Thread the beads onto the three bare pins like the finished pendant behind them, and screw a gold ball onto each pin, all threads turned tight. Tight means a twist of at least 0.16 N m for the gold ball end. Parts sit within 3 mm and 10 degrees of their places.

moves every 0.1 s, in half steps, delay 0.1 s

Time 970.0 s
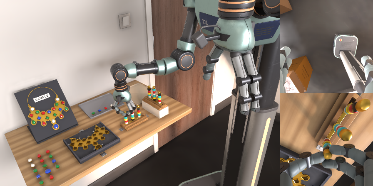C529 R470661487500600500595500470000t500489629i512513631m488500628e546601512 L542557355500600500471500596126t500575645i512426647m488426647e617509334

R501500502t500512492i500484491m500495497
R501500502498510501500t500514490i500483490m500494496
R500500503498526501500t500515490i500482490m500494496
R500500503500536500500
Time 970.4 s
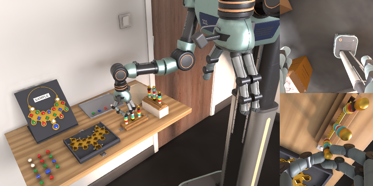C529 R470661487500600500594500465000t500490629i512513631m488498627e546601512 L542557355500600500471500596126t500575645i512426647m488426647e617509334

R500500503500540500500
R500500503500532500500
hold
hold
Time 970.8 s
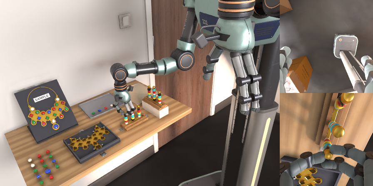C529 R470661488500600500582500443000t500490629i512513631m488498627e545601512 L542557355500600500471500596126t500575645i512426647m488426647e617509334

hold
R500500503498518501500
R500500503498534501500
R500500503500540500500
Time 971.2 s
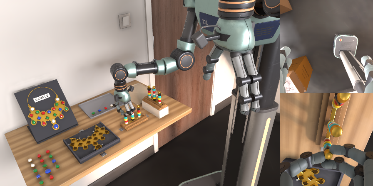C529 R470661488500600500575500434000t500490629i512513631m488498627e545601512 L542557355500600500471500596126t500575645i512426647m488426647e617509334

R500500503500538500500
R500500503500526500500
hold
hold
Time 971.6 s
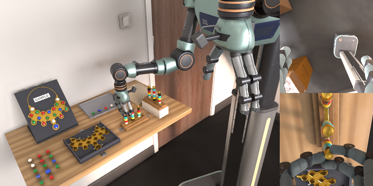C529 R470661488500600500562500421000t500490629i512513631m488498627e545601512 L542557355500600500471500596126t500575645i512426647m488426647e617509334

R500500500500486500500
R500500500500476500500
R500500500498480501500
hold
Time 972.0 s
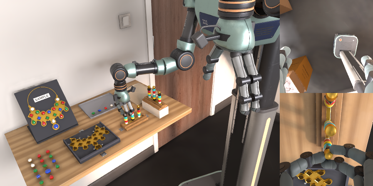C529 R470661488500600500570500428000t500490629i512513631m488498627e545601512 L542557355500600500471500596126t500575645i512426647m488426647e617509334

hold
Rt500511494i500485493m500496497
Rt500504498i500494498m500498499
Rt500499500i500501500m500501500
Rt500498500i500502500m500502500
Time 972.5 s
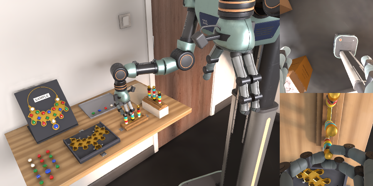C529 R469660488500600500571500429000t500490629i512513631m488498627e545601512 L542557355500600500471500596126t500575645i512426647m488426647e617509334

Rt500496500i500504500m500504500
R501498502500500500500t500496500i500505501m500505500
Rt500493501i500507501m500512502
Rt500497500i500507501m500514503
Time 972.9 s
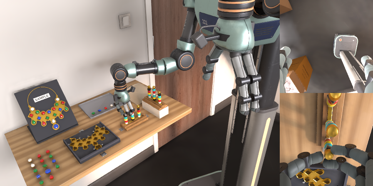C529 R469661488500600500571500429006t500486629i512515630m488502627e545601512 L542557355500600500471500596126t500575645i512426647m488426647e617509334

Ri500507501m500514503
hold
Ri500505501m500503501
Ri500501500
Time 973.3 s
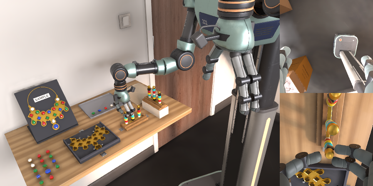C529 R469661488500600500571500429019t500483629i512522631m488517631e546601512 L542557355500600500471500596126t500575645i512426647m488426647e617510334

R501500502i500495500m500499500
Ri500493500
hold
Rt500499501i500498500m500501500
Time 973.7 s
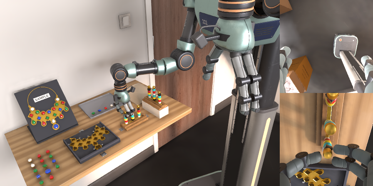C529 R469661487500600500571500429017t500483629i512518631m488516631e545601512 L542557355500600500471500596126t500575645i512426647m488426647e617510334

hold
R501498502500496500500t500499500
R503498500500470500500
R504498499500448500500
R506498501500460500500
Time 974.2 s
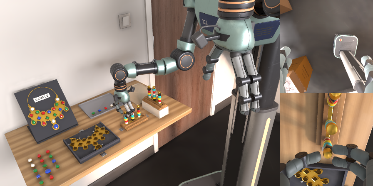C529 R469661487500600500577500436018t500482630i512517631m488517631e545601512 L542557355500600500471500596126t500575645i512426647m488426647e617509334

hold
hold
hold
Rt500505500i500494500m500495500
hold
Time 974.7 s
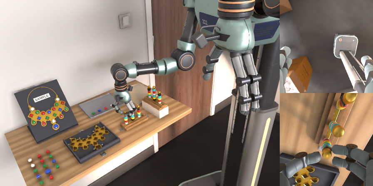C529 R470661487500600500587500450018t500482629i512517631m488517631e546601512 L542557355500600500471500596126t500575645i512426647m488426647e617509334

Rm500495500
Rt500501500i500499499m500495500
Rt500498500m500495500
Rm500495500
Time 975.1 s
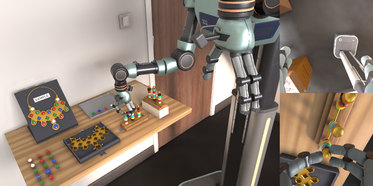C529 R470660487500600500587500450009t500486630i512513632m488512631e546601512 L542557355500600500471500596126t500575645i512426647m488426647e617509334

Rm500495500
Rt500503499i500497499m500498499
R501498502t500508496i500494497m500497497
Rt500508496i500494497m500497497
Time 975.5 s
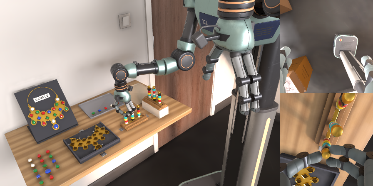C529 R470661487500600500587500450007t500485629i512513631m488506630e546601512 L542557355500600500471500596126t500575645i512426647m488426647e617509334

Rt500508496i500493496m500496497
Ri500492496
Ri500491496
Rt500507496i500490496m500498500
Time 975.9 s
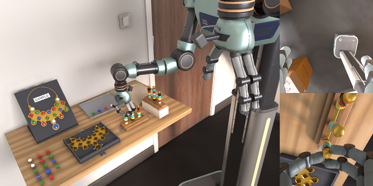C529 R470661487500600500587500450003t500488629i512514631m488503627e546601512 L542557355500600500471500596126t500575645i512426647m488426647e617509334

Ri500489495
R501500504500508500500
R499500506500524500500t500507496
R498500507500536500500
R498500507500542500500
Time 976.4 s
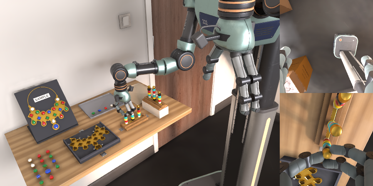C529 R470661487500600500581500441002t500488629i512514631m488501627e546601512 L542557355500600500471500596126t500575645i512426647m488426647e617509334

R498500504498532501500
R500500503500516503500t500508495i500487494m500498499
Rt500510494i500486493m500497498
Rt500511493i500485492m500496498
